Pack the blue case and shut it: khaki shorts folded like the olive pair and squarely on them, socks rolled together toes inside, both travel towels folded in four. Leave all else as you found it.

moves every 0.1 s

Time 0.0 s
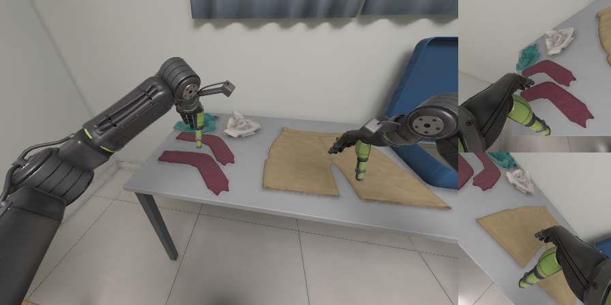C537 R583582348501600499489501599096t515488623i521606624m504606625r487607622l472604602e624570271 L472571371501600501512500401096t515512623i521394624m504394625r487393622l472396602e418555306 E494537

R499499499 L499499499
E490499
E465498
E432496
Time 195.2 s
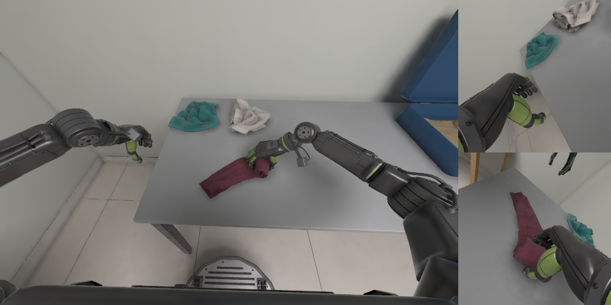C550 R529640351492600501401492513056t515510625i521581626m504581625r488580622l473582611e601587291 L424609346500600501490501401051t515486624i521420625m504420625r487420622l472417610e368564266 E501550

R501499499501500502500t500510499i500492499m500495499r500494500l499494498
hold
R501499499500500502500t500510498i500493499m500494499r500494500l500495500
Rt500508499i500493500m500493500r500493500l500494500
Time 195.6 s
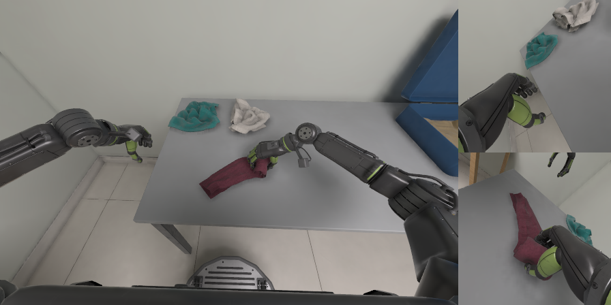C550 R529640351490600502401490512041t515519624i521574625m504576625r488575622l472576609e601588290 L424609346500600501490501401051t515486624i521420625m504420625r487420622l472417610e368564266 E501550

R500499500500500501500t500506499i500494500m500494500r500494500l500494500
R500499499501500502500t500506500i500494500m500494500r500494500l500494500
R500499499501500503500t500505499i500495499m500495499r500495500l500495500
R501499499500500503500t500505499i500495499m500495500r500495500l500495500
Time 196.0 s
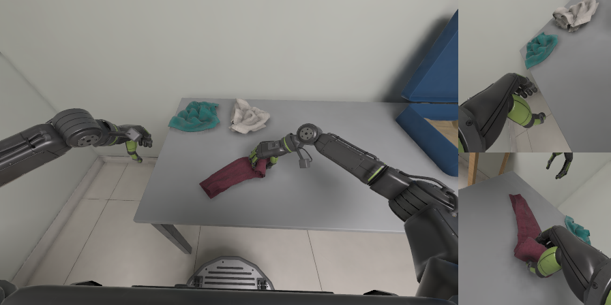C550 R529640351488599502402488512025t515527623i521566625m504568624r488566622l472568609e602588289 L424609346500600501490501401051t515486624i521420625m504420625r487420622l472417610e368564266 E501550

R501499499500500503500t500505499i500495499m500496500r500496500l500496500
R501499499501500503500m500497500r500496500l500497500
R501499500501500504500t501504500i500497500m500497500l500497500
R500499500501500504500t501504500i500497500m500497500r500497500l500497500
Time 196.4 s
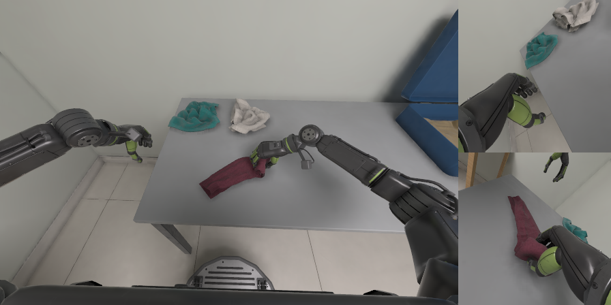C550 R529640351482598503402482512015t515532622i521561624m504563624r488560622l472563609e602590288 L424609346500600501490501401051t515486624i521420625m504420625r487420622l472417610e368564266 E501550

R500499499500500504500i500497500m500497500
R501499499500500503500t500504500i500496500m500497500r500497500l501497500
R501499499500500503500t500504499i500495500m500497500r500497500l501497500
R500499499501500502500t500504499m500497500r500496500l500496500
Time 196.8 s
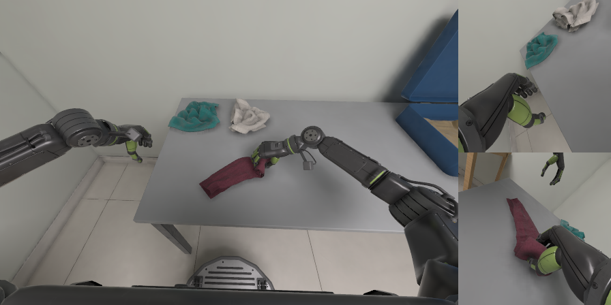C550 R528640351477597503403477512010t516534623i521558625m504559625r488557622l473559609e602591287 L424609346500600501490501401051t515486624i521420625m504420625r487420622l472417610e368564266 E501550

Rt500502500r500496500l500497500
Rt500500501i499498499m500498500l500497500
hold
Rt500501500i500498500r500498499l500498500
Rt500501500m500499500
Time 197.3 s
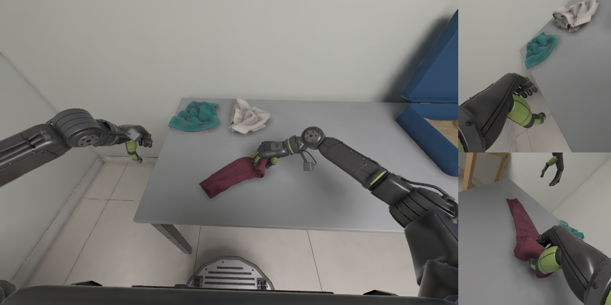C550 R528640351477597504404476512010t515532624i521557625m504557625r488553622l472554609e602591287 L424609346500600501490501401051t515486624i521420625m504420625r487420622l472417610e368564266 E501550

Rt501500500l500499500
Rt500501500m500499500r500499500l500499500
Rt500501500i499500500m500500501r500501500l500502500
Rt500502500m500501500r500505500l500506500
Rt500506499i500498499m500499499r500499500l500499500
Rt501510498i500495499m500497499
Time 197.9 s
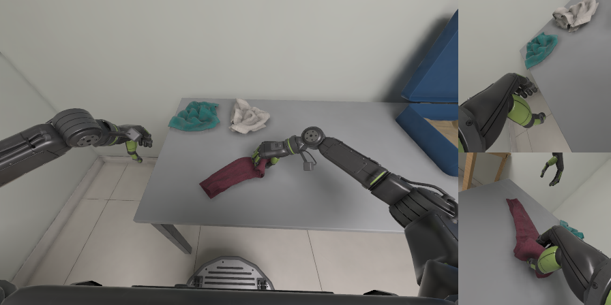C550 R528640351477597504404476512011t515532624i520557625m504558625r487555621l472557609e602591287 L424609346500600501490501401051t515486624i521420625m504420625r487420622l472417610e368564266 E501550

Rt501512497i500493498l500497500
Rm500497499
R500499499500499498500t501511497i500493498m500496499r500498500l500499500
R499499499499499496500
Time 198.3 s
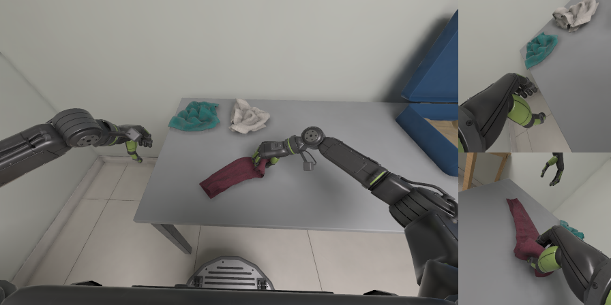C550 R528640351478597503403477512007t515535624i521556625m504557625r487552622l472553609e602591287 L424609346500600501490501401051t515486624i521420625m504420625r487420622l472417610e368564266 E501550

R498497499499498492500
R497495499499497489500t501512496i499492497m500496498l501499500
R497493500499497488500r500499500
R497493500499497487500l500499500
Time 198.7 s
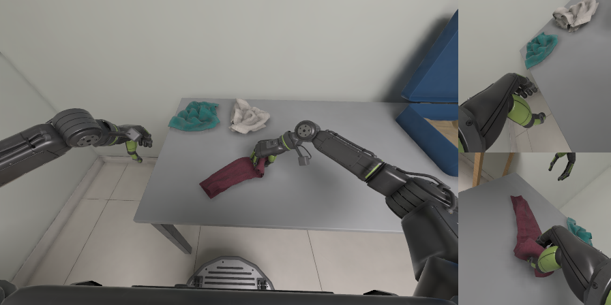C550 R528638351492600501401492509006t515534624i521556625m504556625r487550622l473552609e600587292 L424609346500600501490501401051t515486624i521420625m504420625r487420622l472417610e368564266 E501550

R496493499499497487500i500493498
R496493499499497487500
R495494499499497488500
R495495500499497488500
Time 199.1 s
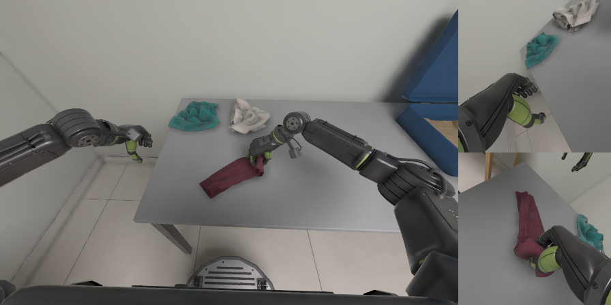C550 R526636351511599500401511504006t515534624i521556626m504555625r487550622l472551609e595582298 L424609346500600501490501401051t515486624i521420625m504420625r487420622l472417610e368564266 E501550

R495495499500497487500
R494495499500497487500
R494496499500497487500
R494497499500497487500
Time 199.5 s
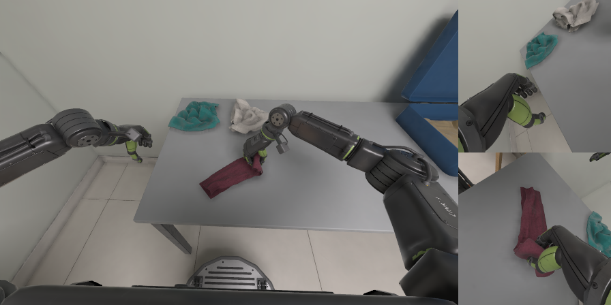C550 R524634351530595500405530500006t515534624i521556626m504555625r487550622l472551609e588578304 L424609346500600501490501401051t515486624i521420625m504420625r487420622l472417610e368564266 E501550

R494497499500497488500e482488513
R494499498500497488500
R494500499501497487500
R494500499501497487500
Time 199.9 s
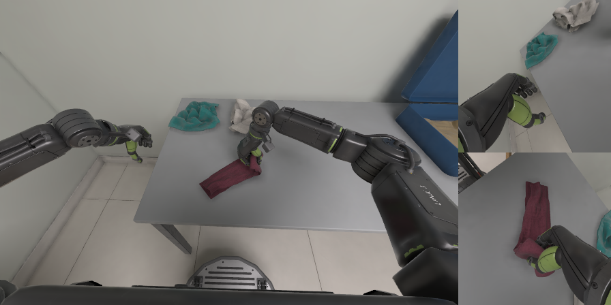C550 R522634351547588502412547496006t515534624i521555626m504555625r487550622l472551609e580574310 L424609346500600501490501401051t515486624i521420625m504420625r487420622l472417610e368564265 E501550

R494500498501497488500
R493500498501497488500
R493500498501497488500
R494500498501497488500
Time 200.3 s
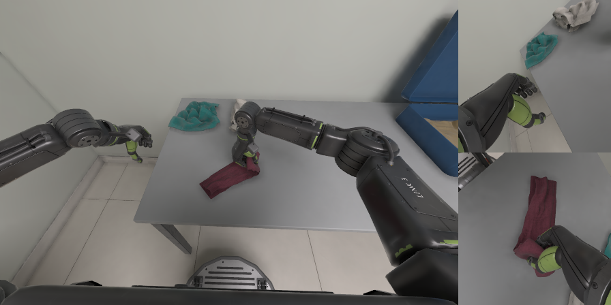C550 R520634351563578506423563493006t515534624i521555626m504555625r487550622l472551609e570572313 L424609346500600500490501401051t515486624i521420625m504420625r487420622l472417610e368564265 E501550

R494501498501497487500
R494501498502497487500
R494502498502497488500
R495502498502497488500
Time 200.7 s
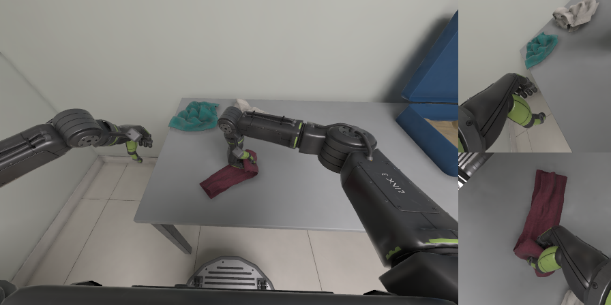C550 R518634351574566510435575491006t515534624i521555626m504555625r487550622l472551609e560571315 L424609346500600500490501401051t515486624i521420625m504420625r487420622l472417610e369564266 E501550

R495502498502497488500
R495502498502497488500
R496502498502497490500
R497501498501498493500
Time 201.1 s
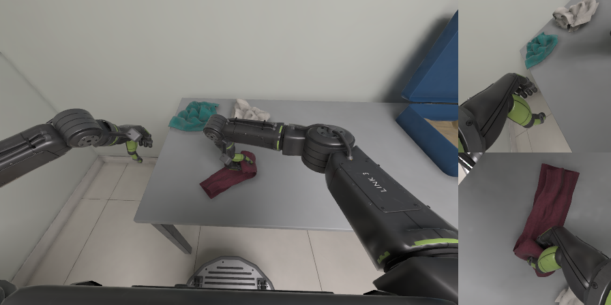C550 R516635351585550516451587491006t515534624i521555626m504555625r487550622l472551609e550571315 L424609346500600501490501401051t515486624i521420625m504420625r487420622l472417610e369564266 E501550

hold
hold
hold
hold
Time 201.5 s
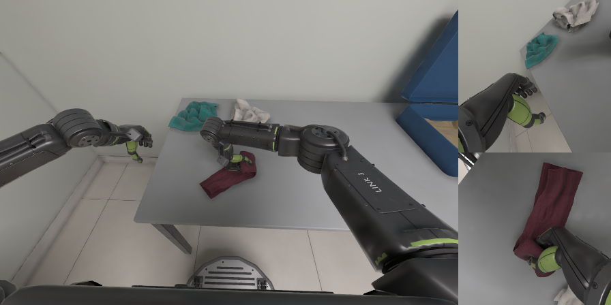C550 R515635351586548516453588491006t515534624i521555626m504555625r487550622l472551609e549572315 L425609346500600501490501401051t515486624i521420625m504420625r487420622l472417610e369564266 E501550

hold
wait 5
R501499499500500502500
R502499499499499505500
R503499499499499509500
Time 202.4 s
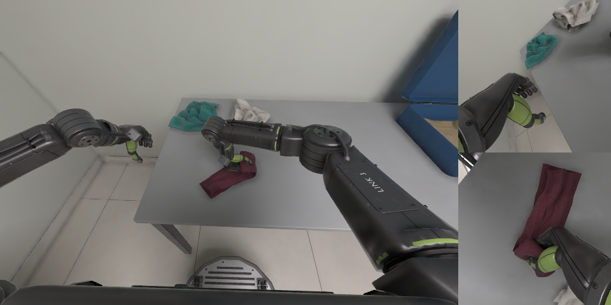C550 R516635351585551516450586490006t515534624i521555626m504555625r487550622l472551609e551572315 L425609346500600501490501401051t515486624i521420625m504420625r487420622l472417610e369564266 E501550

R504499500498499512500
R505499500498499512500
R505499500498499512500
R504499499498498513500e521501498
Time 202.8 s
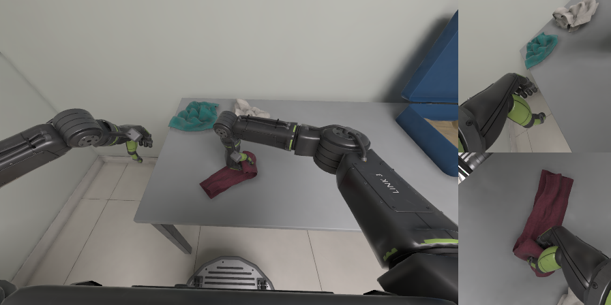C550 R516636351574565516436576487006t515535624i521555626m504555625r487550622l472551609e560572315 L424609346500600501489501401051t515486624i521420625m504420625r487420622l472417610e369564266 E501550

R504499499497498513500e521500497
R505499500497499513500
R506501501497500513500
R507502501497500513500
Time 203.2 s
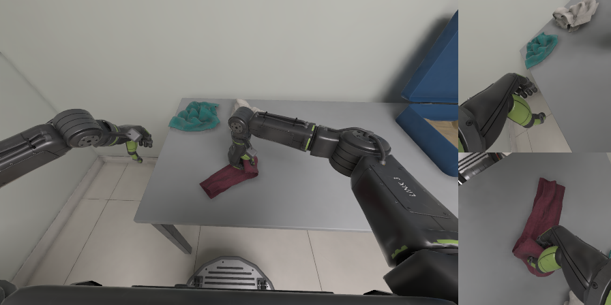C550 R518637351560579514423561482006t515535624i521556626m504556625r487550622l472551609e570573313 L424609346500600501490501401051t515486624i521420625m504420625r487420622l472417610e368564266 E501550

R507501500497500513500
R507501500498500513500
R506501501498500513500
R505501501497500513500
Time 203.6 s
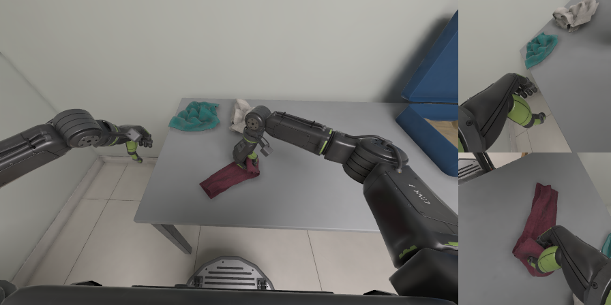C550 R519638352545588511414547480006t515535624i521556626m504556625r487550622l472551609e578577310 L424609346500600501490501401051t515486624i521420625m504420625r487420622l472417610e368564265 E501550

R504500500497500512500
R503499499498500510500t500509498i499495498m501497499r500502500l500502500
R501499499499500507500t500502500i500501499m501502500r500507500l500506500
R499499499499500506500t500498500i500504499m500504500r500511500l500508500
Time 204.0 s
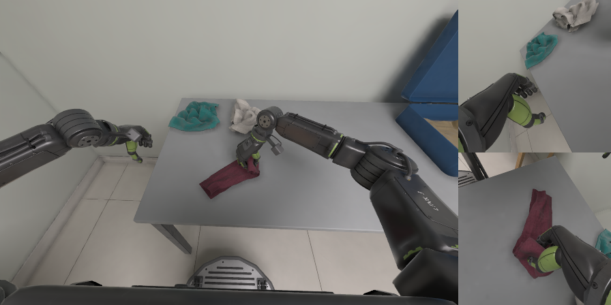C550 R520638352530595507407530479007t515535624i521557626m504557626r487553622l472554609e582579307 L424609346500600501490501401051t515486624i521420625m504420625r487420622l472417610e368564265 E501550

R499499499498500506500t500496500i500506499m500506499r500511500l500511500
R499499499498500506500t500495500i500506500m500506500
R499499499499500505500t500493500i500507500m500506500r500506500l500508500
R498499498499500505500i500504500l500505500
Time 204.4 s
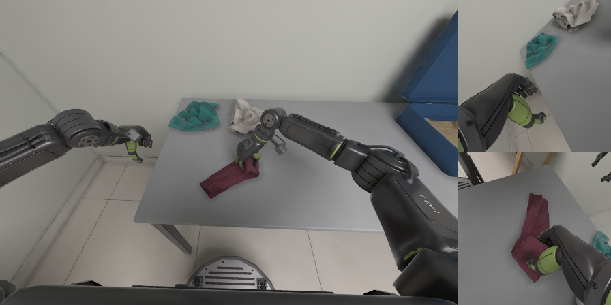C550 R518639352521598505405522478020t515529624i521565625m504564625r487564622l472565609e584581306 L424609346500600500490501401051t515486624i521420625m504420625r487420622l472417610e368564265 E501550

R497499498499500504500t500495500i500504500m500505500r500505500l500506500
R497498498499500504500m500503500
R497498499500500504500t500496500i500504500m500505500r500505500l500505500
R498499499500500504500m500503500
